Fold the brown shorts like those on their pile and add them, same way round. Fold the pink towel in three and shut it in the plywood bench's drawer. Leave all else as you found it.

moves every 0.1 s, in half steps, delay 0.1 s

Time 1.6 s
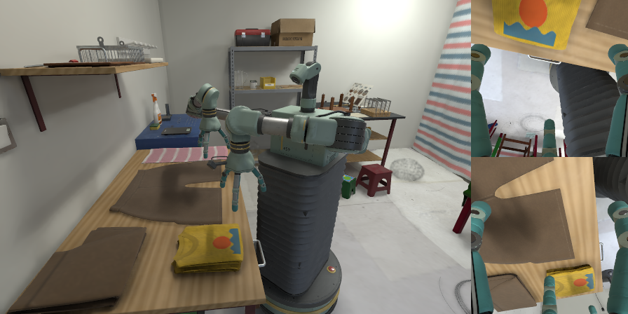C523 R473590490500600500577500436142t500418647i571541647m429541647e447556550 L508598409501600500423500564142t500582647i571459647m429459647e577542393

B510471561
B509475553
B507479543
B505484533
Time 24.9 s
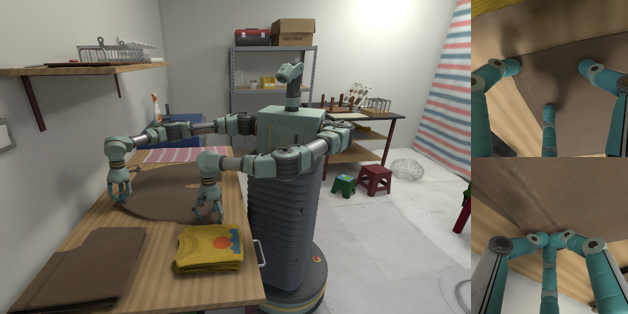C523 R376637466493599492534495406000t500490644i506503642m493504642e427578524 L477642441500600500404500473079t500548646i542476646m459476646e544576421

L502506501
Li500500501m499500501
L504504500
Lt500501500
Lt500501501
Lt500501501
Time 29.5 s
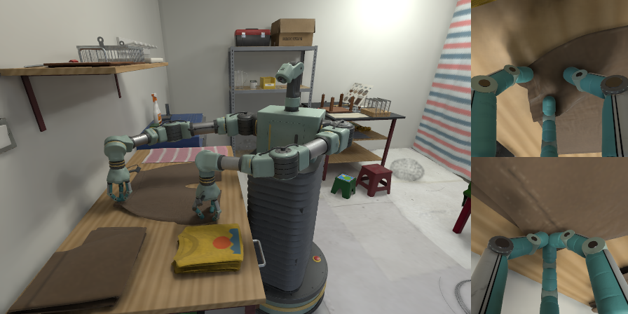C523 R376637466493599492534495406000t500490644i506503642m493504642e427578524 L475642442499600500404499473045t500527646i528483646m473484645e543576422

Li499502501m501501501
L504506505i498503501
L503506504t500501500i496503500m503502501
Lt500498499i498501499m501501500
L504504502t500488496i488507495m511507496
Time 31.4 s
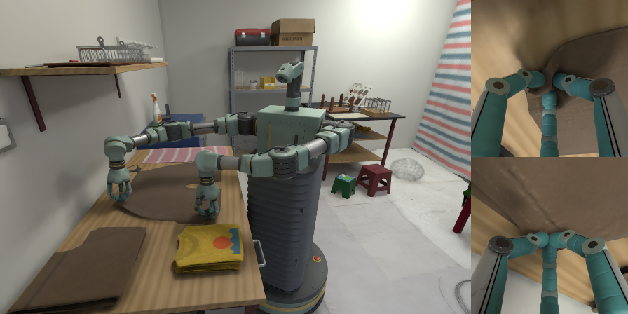C523 R376637466493599492534495406000t500490644i506503642m493504642e427578524 L475643443500600500404500473016t500515644i515492645m486492644e542576423

L502506501t500504502i503498502m496498502
L502506501t500497500i495502499m504503499
L502504501t500489496i487507494m513508494
Lt500484492i480511488m519512488
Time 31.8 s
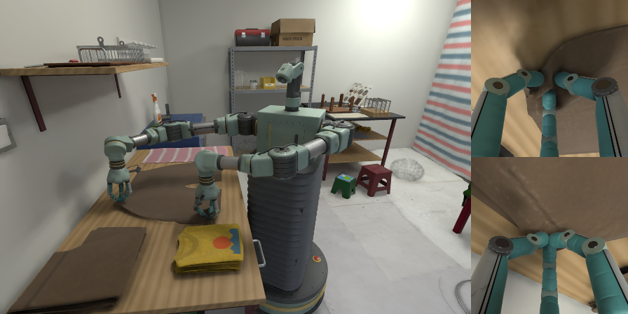C523 R376637466493599492534495406000t500490644i506503642m493504642e427578524 L474643443500600500404500473010t500513644i511494644m489494643e542576423

Lt500484492i480511487m520511487
L503502504t500487494i483509489m517510489
L503502504t500484492i480511486m520512486
L503504504t500483490i478512484m522513484
L503504504t500483490i477512484
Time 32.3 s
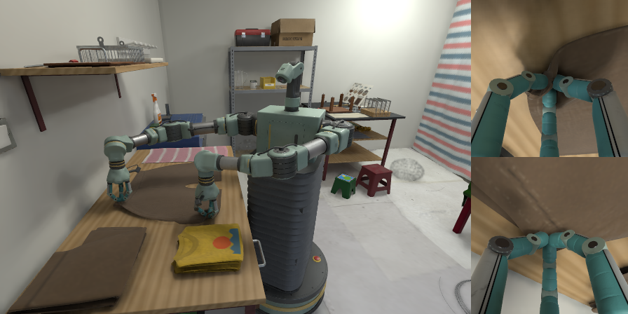C523 R376637466493599492534495406000t500490644i506503642m493504642e427578524 L474643444500600500404500473004t500510643i510495642m492495642e542576424

hold
L503504504t500483490
Lm522513483
Li476512483
L500504504t500483489
hold
L500504504
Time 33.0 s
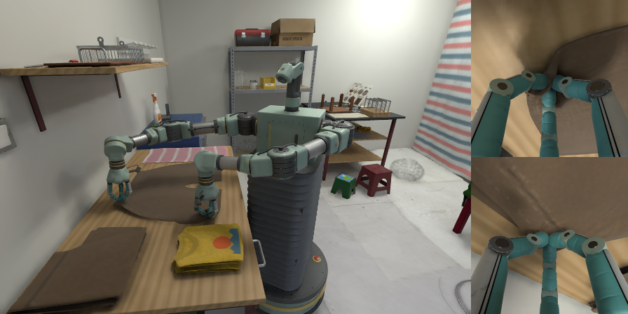C523 R376637466493599492534495406000t500490644i506503642m493504642e427578524 L474643444500600500404500473003t500509643i510495642m493495642e541576424

L500504504
hold
hold
hold
hold
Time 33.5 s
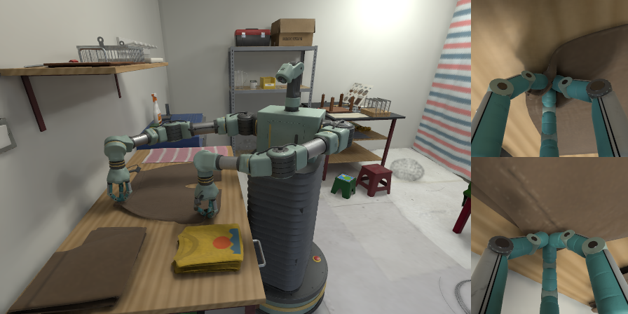C523 R376637466493599492534495406000t500490644i506503642m493504642e427578524 L473643444500600500404500473003t500509643i510495642m493495642e541576425

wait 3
R503492504496500503500 L503500504499500502500
R503490506492500507500 L503492506497500505500
R504486509488500510500 L503486506495500509500
R505484512487500511500 L503480506494500511500
R507482513487500511500 L503476506494500511500
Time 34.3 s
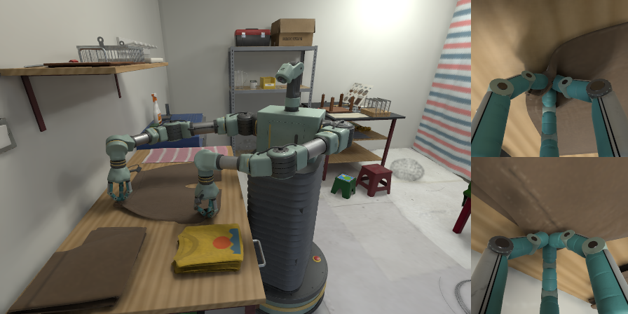C523 R375636467490599488534492406000t500490644i506503642m493504642e426578530 L473642445497600498404497473003t500509643i510495642m493495642e542576423

R507480513487500511500 L502474505494500511500
R505480512485500512500 L503472508494500512500
R506482514485500512500 L503470508494500512500
R505480516482500513500 L502468510493500514500
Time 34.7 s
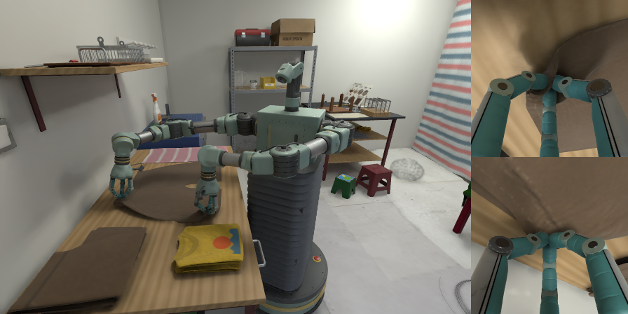C523 R376634468484597481535488407000t500490644i506503642m494504642e427578538 L473639445491599495404490473003t500509643i510496642m493496642e544573421

R506478519481500515500 L502466510493500514500
R506476519480500517500 L501464512493500514500
R507476522480500517500 L502462514492500516500
R507476522479500518500 L502462514492500516500
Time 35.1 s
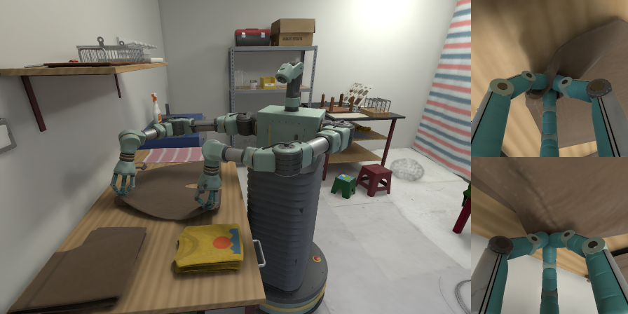C523 R376631471476593472536482409000t500490644i506503642m494504642e428578549 L473634447484598491405482474003t500509643i510496642m493496642e545570420

R506476523477500517500 L502460514491500518500
R506476523477500517500 L501458516489500517500
R508476524477500517500 L501458519489500517500
R508476524479500518500 L501458521489500517500
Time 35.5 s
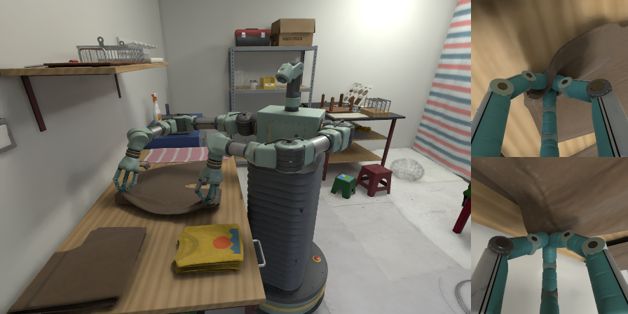C523 R376628474467586462538475411000t500491644i506503642m494504642e431575559 L472628449475596486407472475003t500509643i510496642m493496642e546567419

R507476526479500518500 L502456522491500518500
R507476526477500517500 L502456522491500518500
R508476527477500517500 L502458522492500516500
R508478529479500518500 L501458523492500516500
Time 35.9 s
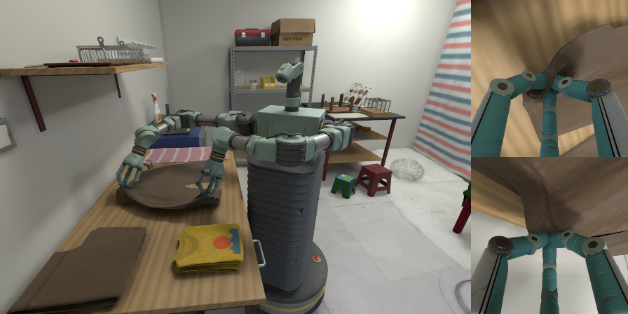C523 R376624477459578452541469414000t500491644i506503642m494504642e434571569 L472622452466592481410463477003t500509643i510496642m493496642e546563419

R508478527480500517500 L500460525492500516500
R507480526481500515500 L500462525492500516500
R508482524483498516500 L501464523493500514500
R506482523484498514500 L502466522494500512500
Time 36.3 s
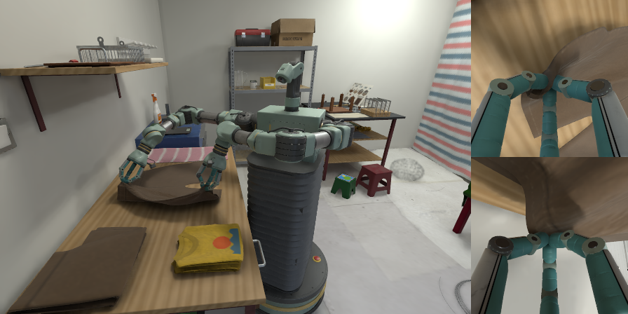C523 R377621481453568445543463418000t500491644i506503642m494504642e438567576 L471616455459588477414454479003t500509643i510496642m493496642e546559420

R506484523484498514500 L502466522494500512500
R505484521485500512500 L502468522492500511500
R507484522485500510500 L502470522492500511500
R505484521487500511500 L501472521494500511500
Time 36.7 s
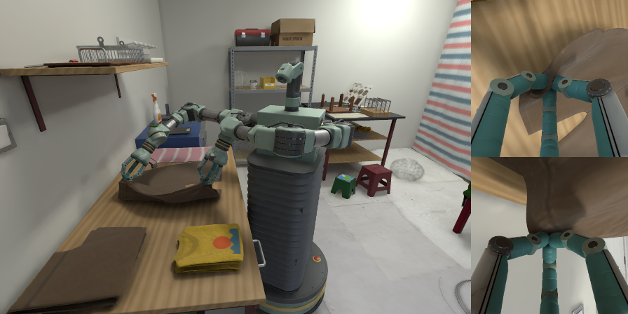C523 R377619484448560439547460421000t500491644i506503642m494504642e441565581 L471611458453584474417448480003t500509643i510496642m493496642e545555422

R506486519488500510500 L501474519494500511500
R506490514492500507500 L502480513
hold
L503492504
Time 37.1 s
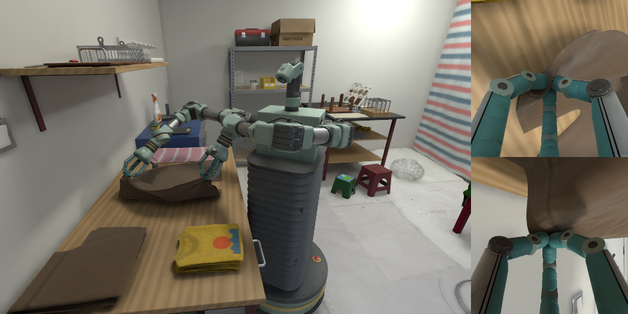C523 R377617487446554436548458424000t500491644i506503642m494504642e443564584 L471607461449581471420443482003t500509643i510496642m493496642e544553423

R504496500499500502500
hold
hold
hold
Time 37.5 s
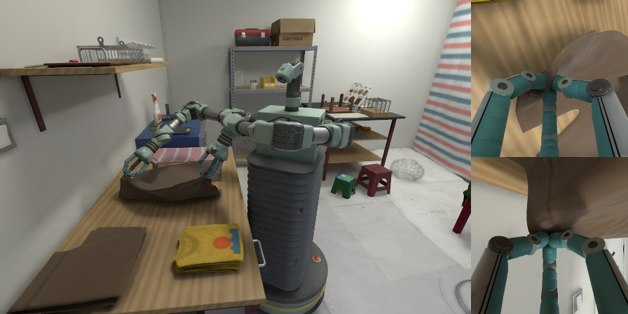C523 R378617487445553435549457424000t500491644i506503642m494504642e443565584 L471607461449581471420443482003t500509643i510496642m493496642e544553423

hold
R503496499 L503496499
B499500500
R502496496 L504496497 B499499500
R503496495 L505496496 B498499500
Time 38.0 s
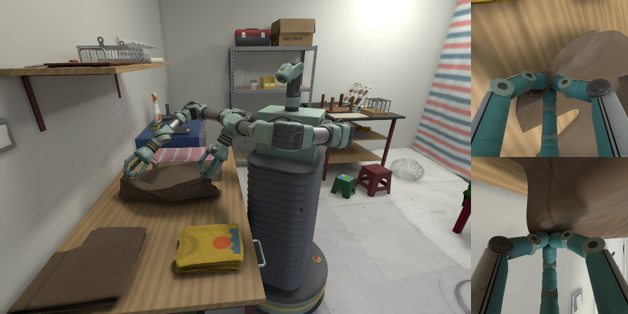C523 R378617487445553435549458424000t500491644i506503642m494504642e443565584 L471607461449581471420443482003t500509643i510496642m493496642e544553424

R503496495 L504498493 B498498500
R504496493 L504498493 B497498500
R505496491 L503498490 B497498500
R504498488 L503498490 B496498500
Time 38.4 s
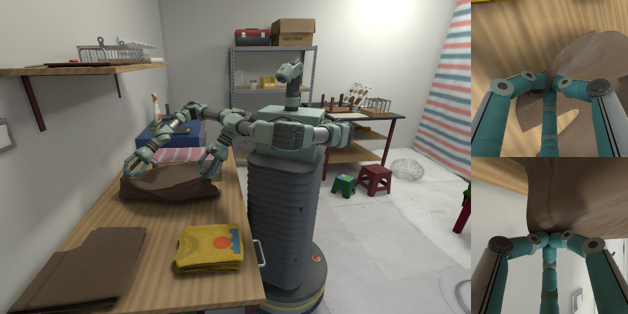C523 R377617487445553435549458424000t500491644i506503642m494504642e442565585 L470607461449581471420443482003t500509643i510496642m493496642e545553424

R505496487 L505496487 B496497500
R505496487 L505496487 B495497500
R503496486 L504496484 B494496500
R505496482 L504496484 B494496500
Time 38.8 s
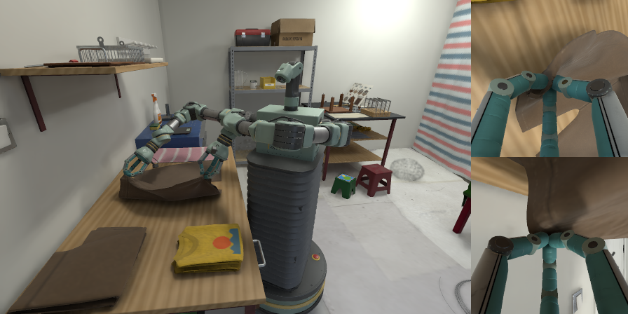C523 R377617488445553435549458424000t500491644i506503642m494504642e441566586 L470607462449581471420443482003t500509643i510496642m493496642e546553425

R505496482 L505496482 B494496500
R504498479 L504498479 B494496500
R505496478 L506498476 B493495500
R506496476 L506498476 B492495500
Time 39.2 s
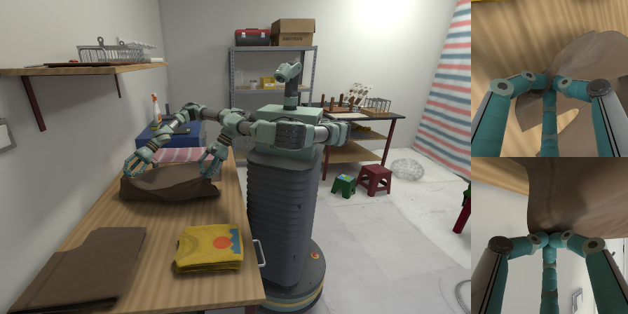C523 R377617488445553435549458424000t500491644i506503642m494504642e439567587 L470607462449581471420443482003t500509643i510496642m493496642e547553426

R506496476 L506496476 B492495500
R507496474 L506496476 B491495500
R506496471 L506496471e513512484 B491494500
R504496471 L504498471 B491494500
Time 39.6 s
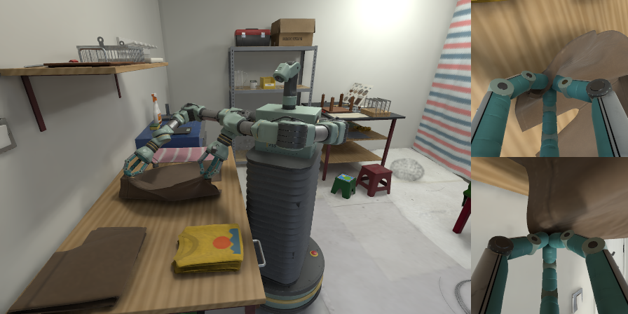C523 R378617488445553435549458424000t500491644i506503642m494504642e437568589 L471607462449581471420443482003t500509643i510496642m493496642e549554428

R504496471 L505498469 B490494500
R503496468 L505498469 B490494500
R506494467 L508496468 B490493500
R507496465 L506496467 B489493500
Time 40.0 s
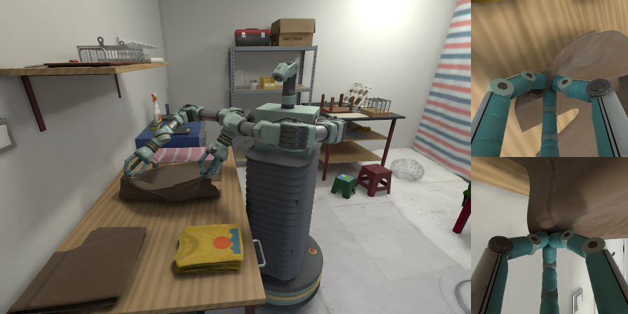C523 R377617488445553435549458424000t500491644i506503642m494504642e435570590 L470607462449581471420443482003t500509643i510496642m493496642e551555430

R505498464 L505498464 B488493500
R505496464 L505496464 B488492500
R505496464 L506496463 B488492500
R504496462 L505496460 B488492500
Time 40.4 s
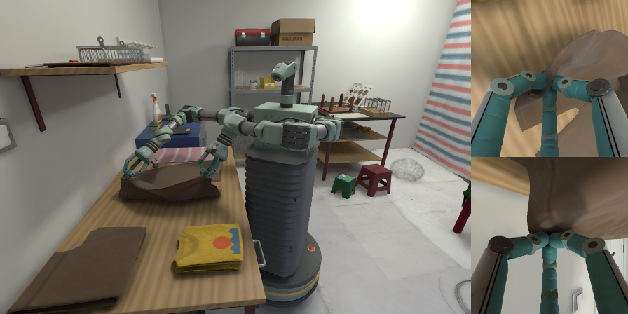C523 R377617488445553435549458424000t500491644i506503642m494504642e432572592 L470607462449581471420443482003t500509643i510496642m493496642e554556434

R507496461 L507498461 B488492500
R508494459 L508496459 B487492500
R506496458 L506498458 B487492500
R506496458 L506496458 B487491500
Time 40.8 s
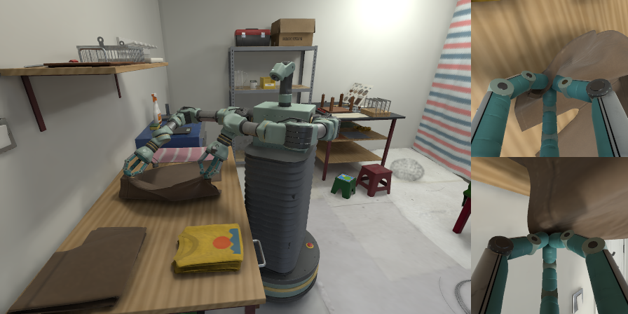C523 R377617488445553435549458424000t500491644i506503642m494504642e430574593 L470607462449581471420443482003t500509643i510496642m493496642e557557437

R506496458 L507496456 B486491500
R505498455 L504498457 B486491500
R507496456 L507496456 B486491500
R508494455 L508496455 B486491500
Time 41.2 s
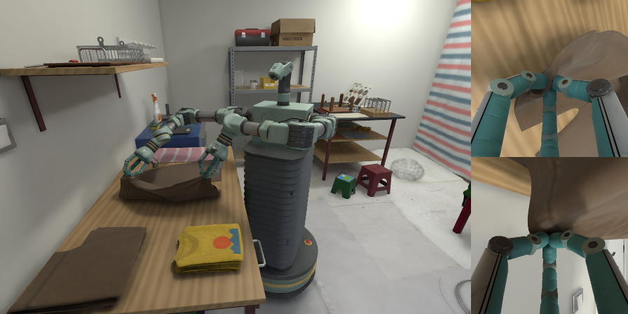C523 R377617488445553435549458424000t500491644i506504642m494504642e427577594 L470607462449581471420443482003t500509643i510496642m493496642e560558442

R506496454 L506496454 B485491500
R506496454 L508496455 B485491500
R507496452e489508451 L508496455 B485490500
R506496454 L507498452 B486490500
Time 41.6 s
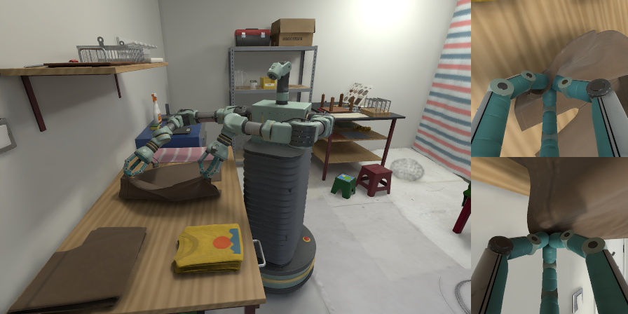C523 R377617488445553435549458424000t500491644i506504642m494504642e425579595 L470607463449581471420443482003t500509643i510496642m493496642e563559447

R507496452 L505498451 B485490500
R507496452 L507498452 B485491500
R509496453 L509496453 B485491500
R509496453 L509494453 B485490500
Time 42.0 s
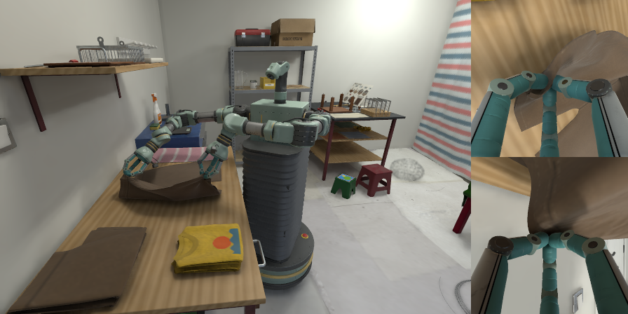C523 R377617488445553435549458424000t500491644i506504642m494504642e423580596 L470607462449581471420443482003t500509643i510496642m493496642e565560452

R507496452 L507496452 B485490500
R505496451 L505496451 B485490500
R505496451 L505496451 B485490500
R508494450 L508498450 B484490500
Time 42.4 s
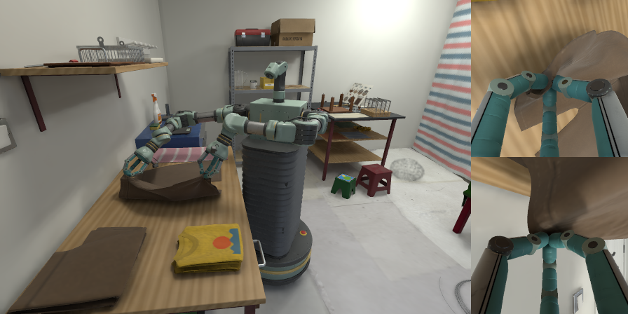C523 R377617488445553435549458424000t500491644i506504642m494504642e422581596 L470607462449581471420443482003t500509643i510496642m493496642e567561458

R507494452 L507496452 B485490500
R507494452 L507496452 B485490500
R507496452 L507496452 B485491500
R507498452 L507498452 B485491500
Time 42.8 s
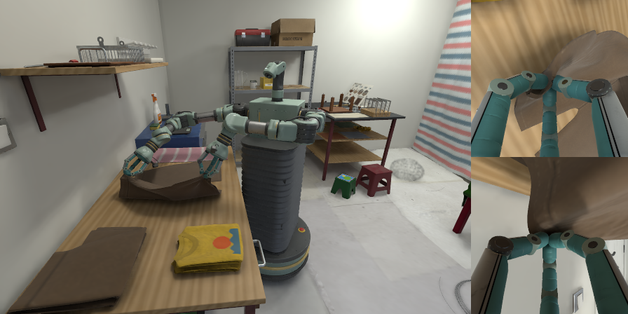C523 R377617488445553435549458424000t500491644i506504642m494504642e421583596 L470607462449581471420443482003t500509643i510496642m493496642e569562465

R509496453 L509496453 B485490500
R506496454e505500448 L509498453 B485490500
R506496454 L506498454 B485491500
R506496454 L506496454 B486491500
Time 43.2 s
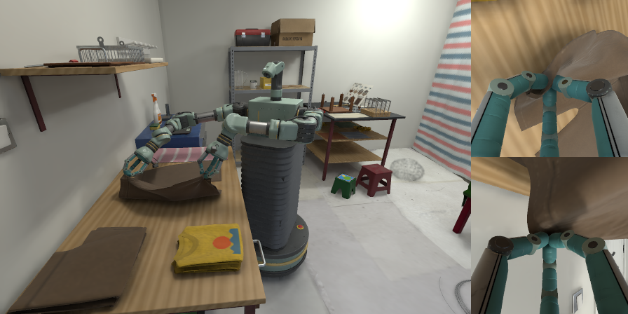C523 R377618488445553435549458424000t500491644i506504642m494504642e421583596 L470607462449581471420443482003t500509643i510496642m493496642e570563471

R509494453 L507496452 B486491500
R508496455 L508496455 B486491500
R505496455 L507498456 B486491500
R507494456 L506496458 B486491500
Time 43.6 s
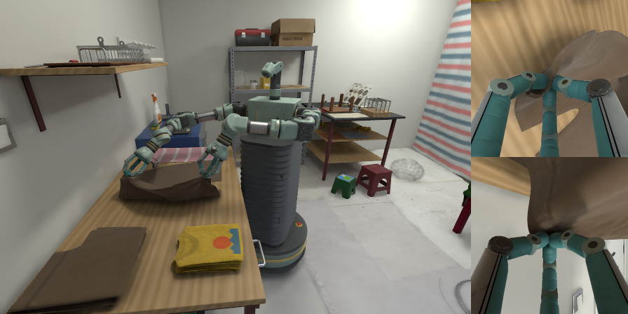C523 R377617488445553435549458424000t500491644i506504642m494504642e422583596 L470607462449581471420443482003t500509643i510496642m493496642e571564478

R507496456 L506496458 B486491500
R506496458 L507496456 B487491500
R508496459 L508496459 B487492500
R505496460 L506498458 B487492500
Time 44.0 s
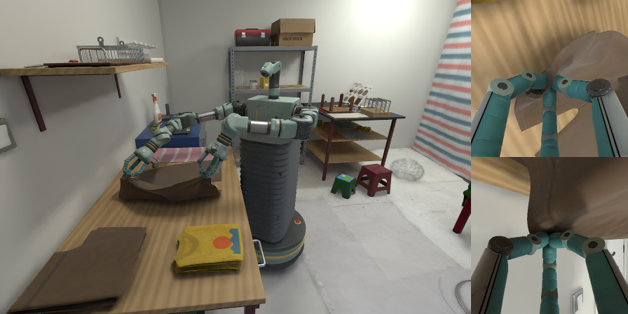C523 R377617488445553435549458424000t500491644i506504642m494504642e423584596 L470607462449581471420443482003t500509643i510496642m493496642e571564484

R507496461 L507498461 B488492500
R506494463 L507496461 B488492500
R506496463 L506498463 B488492500
R508496463 L507498465 B489493500
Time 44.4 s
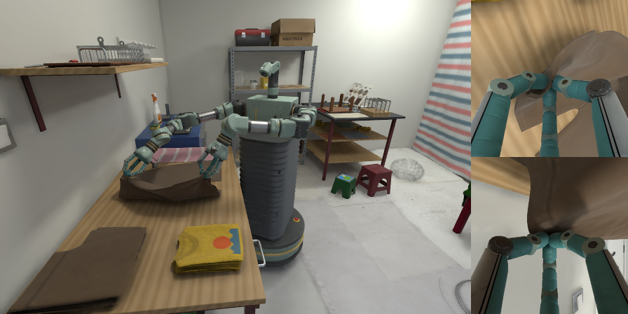C523 R377617488445553435549458424000t500491644i506504642m494504642e424584595 L470607462449581471420443482003t500509643i510496642m493496642e570565491

R507494465 L506496467 B489493500
R507496465 L507496465 B489493500
R506496467 L506496467 B490493500
R504496471 L506496471 B490494500
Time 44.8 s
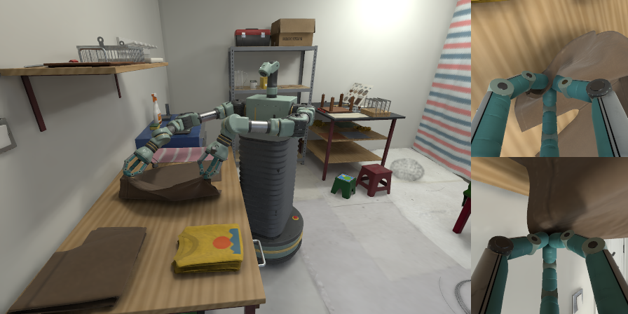C523 R377617488445553435549458424000t500491644i506504642m494504642e426584595 L470607462449581471420443482003t500509643i510496642m493496642e569565496

R507496470 L505498469 B490494500
R506494471 L507496470 B491494500
R507494474 L508494472 B492494500
R504496475 L505496473 B492495500
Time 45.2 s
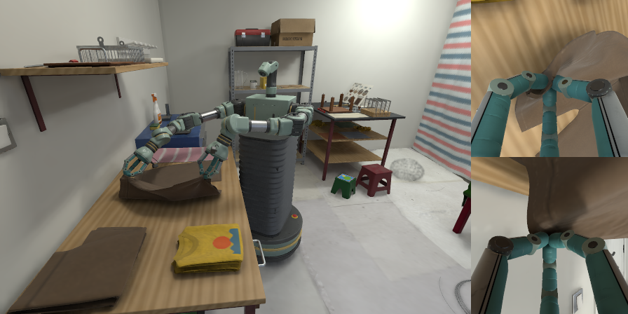C523 R377617488445553435549458424000t500491644i506504642m494504642e428584594 L470607462449581471420443482003t500509643i510496642m493496642e567565501

R507496474e521494459 L506498476 B492495500
R508494477 L507496479 B492495500
R507494479 L506496480 B493496500
R505496482 L505496482 B494496500
